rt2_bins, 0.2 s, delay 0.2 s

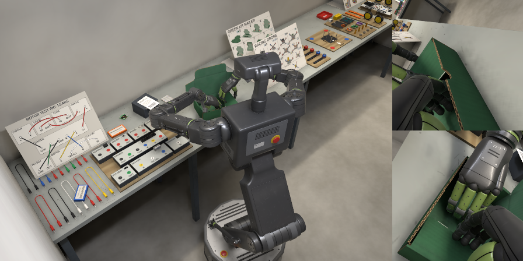R 497 -132 909, -1 -11 -99, 5 99 -11, 46, tips 15 16 125, 21 77 125, 4 77 125, -12 78 121, -28 80 109. L 481 -3 868, 24 -4 -97, 6 100 -2, 56, tips 13 -13 124, 21 -85 125, 4 -84 125, -13 -86 122, -26 -84 110. Base. Camera -917 671 2212, 67 -27 -69, -41 -91 -3

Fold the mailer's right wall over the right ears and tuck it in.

0 128 125 123 115 128 128 167 129 136 127 127 123 127 128 126 128 128 125 128 128 124 128 128 128 128 128 128 128 97 128 128 128 128 128 128 128 128 128 128 128 128 128 128 128 128 128 128
